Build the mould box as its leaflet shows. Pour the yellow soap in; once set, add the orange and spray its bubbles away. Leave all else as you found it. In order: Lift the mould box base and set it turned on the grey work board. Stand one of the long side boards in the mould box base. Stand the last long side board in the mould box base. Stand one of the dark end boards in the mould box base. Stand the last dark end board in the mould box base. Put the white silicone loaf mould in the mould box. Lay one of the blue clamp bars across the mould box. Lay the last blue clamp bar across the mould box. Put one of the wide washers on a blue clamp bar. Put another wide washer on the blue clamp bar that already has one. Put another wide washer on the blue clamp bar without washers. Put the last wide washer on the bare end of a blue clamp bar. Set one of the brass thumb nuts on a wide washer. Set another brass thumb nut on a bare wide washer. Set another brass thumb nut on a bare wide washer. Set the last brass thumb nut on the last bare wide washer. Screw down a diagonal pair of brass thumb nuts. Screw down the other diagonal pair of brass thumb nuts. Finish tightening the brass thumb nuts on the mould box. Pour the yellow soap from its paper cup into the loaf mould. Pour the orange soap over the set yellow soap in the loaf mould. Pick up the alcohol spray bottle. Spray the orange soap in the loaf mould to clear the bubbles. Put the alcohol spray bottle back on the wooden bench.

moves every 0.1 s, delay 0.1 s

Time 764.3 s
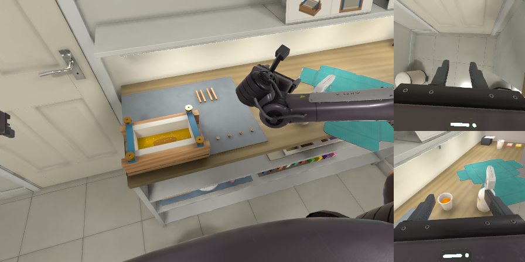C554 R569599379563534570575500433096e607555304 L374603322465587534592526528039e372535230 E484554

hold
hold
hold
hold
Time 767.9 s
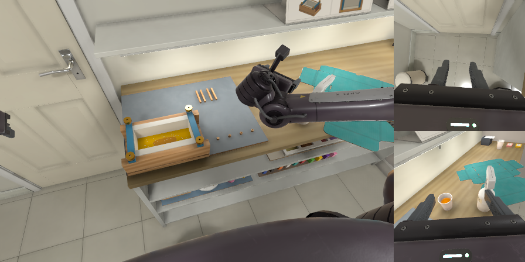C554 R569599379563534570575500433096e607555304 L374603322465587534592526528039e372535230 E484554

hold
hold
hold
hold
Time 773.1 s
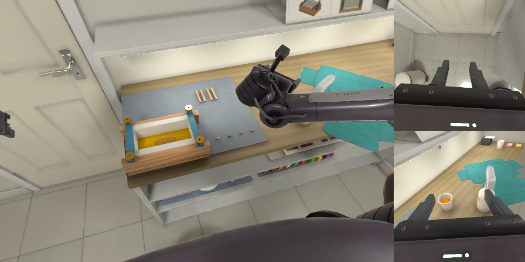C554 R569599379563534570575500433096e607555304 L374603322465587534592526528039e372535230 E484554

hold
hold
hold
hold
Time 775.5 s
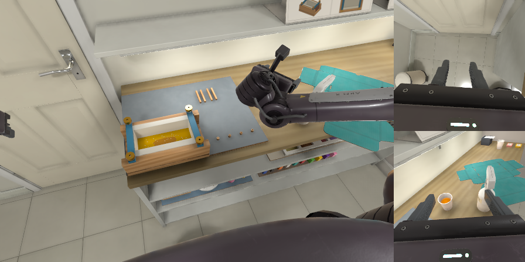C554 R569599379563534570575500433096e607555304 L374603322465587534592526528039e372535230 E484554

hold
hold
hold
hold
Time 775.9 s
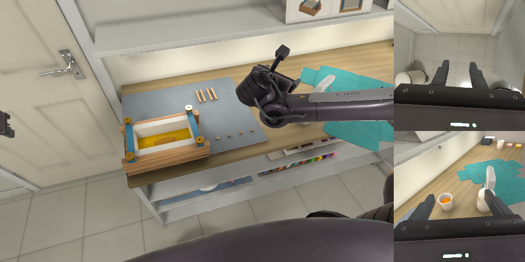C554 R569599379563534570575500433096e607555304 L374603322465587534592526528039e372535230 E484554

hold
hold
hold
hold
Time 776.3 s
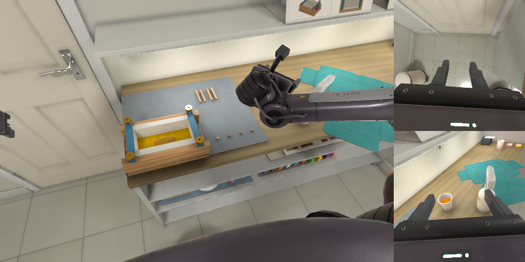C554 R569599379563534570575500433096e607555304 L374603322465587534592526528039e372535230 E484554

hold
hold
hold
hold
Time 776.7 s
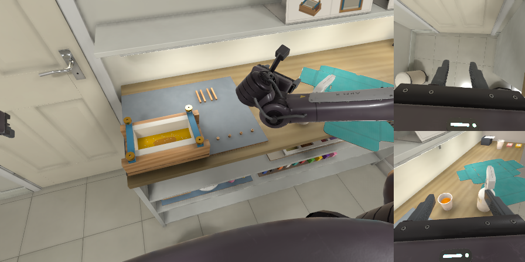C554 R569599379563534570575500433096e607555304 L374603322465587534592526528039e372535230 E484554

hold
hold
hold
hold
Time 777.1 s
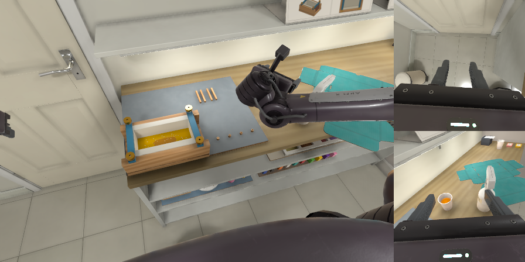C554 R569599379563534570575500433096e607555304 L374603322465587534592526528039e372535230 E484554

hold
hold
hold
hold
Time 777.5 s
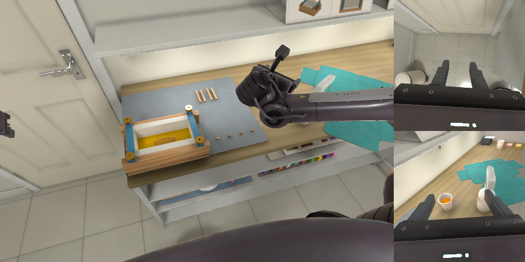C554 R569599379563534570575500433096e607555304 L374603322465587534592526528039e372535230 E484554

hold
hold
hold
hold
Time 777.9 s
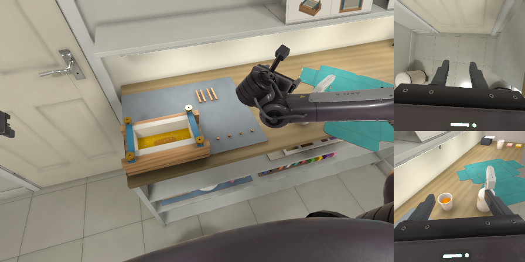C554 R569599379563534570575500433096e607555304 L374603322465587534592526528039e372535230 E484554

hold
hold
hold
hold
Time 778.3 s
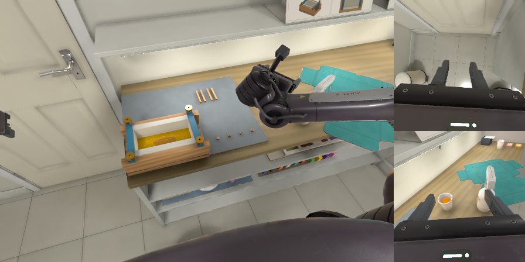C554 R569599379563534570575500433096e607555304 L374603322465587534592526528039e372535230 E484554

hold
hold
hold
hold
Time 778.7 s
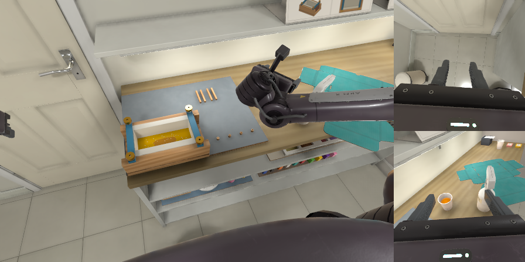C554 R569599379563534570575500433096e607555304 L374603322465587534592526528039e372535230 E484554

hold
hold
hold
hold
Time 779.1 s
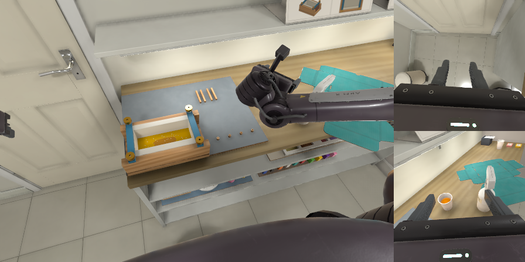C554 R569599379563534570575500433096e607555304 L374603322465587534592526528039e372535230 E484554

hold
hold
hold
hold
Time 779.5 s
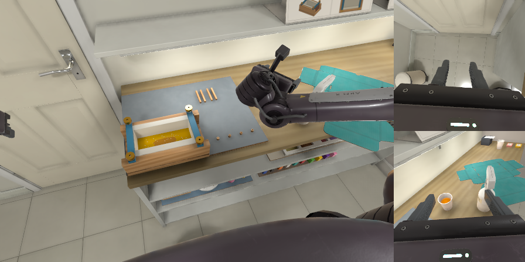C554 R569599379563534570575500433096e607555304 L374603322465587534592526528039e372535230 E484554

hold
hold
hold
hold
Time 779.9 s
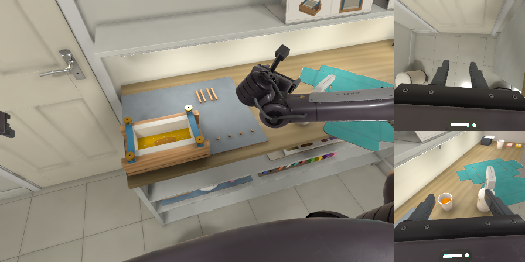C554 R569599379563534570575500433096e607555304 L374603322465587534592526528039e372535230 E484554

hold
hold
hold
hold
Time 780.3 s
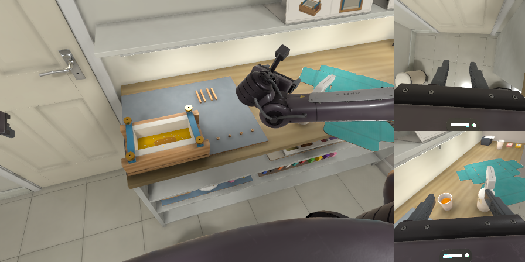C554 R569599379563534570575500433096e607555304 L374603322465587534592526528039e372535230 E484554

hold
hold
hold
hold
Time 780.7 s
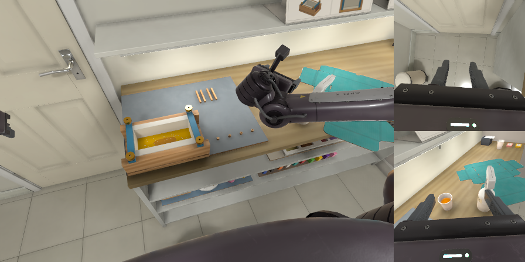C554 R569599379563534570575500433096e607555304 L374603322465587534592526528039e372535230 E484554

hold
hold
hold
hold
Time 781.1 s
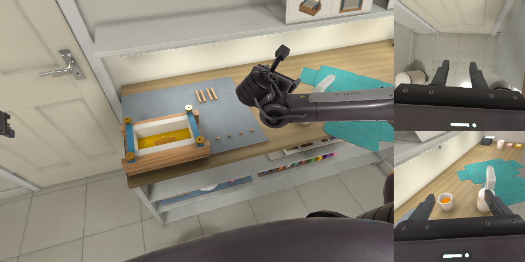C554 R569599379563534570575500433096e607555304 L374603322465587534592526528039e372535230 E484554

hold
hold
hold
hold
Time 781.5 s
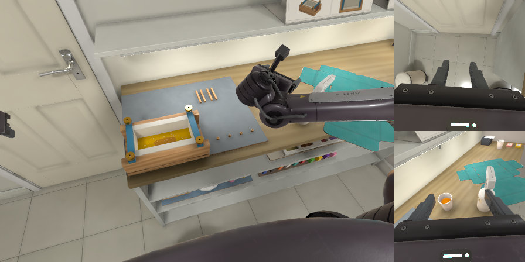C554 R569599379563534570575500433096e607555304 L374603322465587534592526528039e372535230 E484554

hold
hold
hold
hold
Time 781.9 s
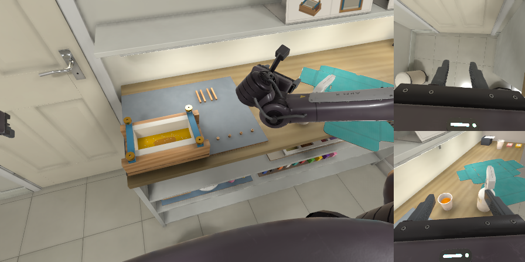C554 R569599379563534570575500433096e607555304 L374603322465587534592526528039e372535230 E484554

hold
hold
hold
hold
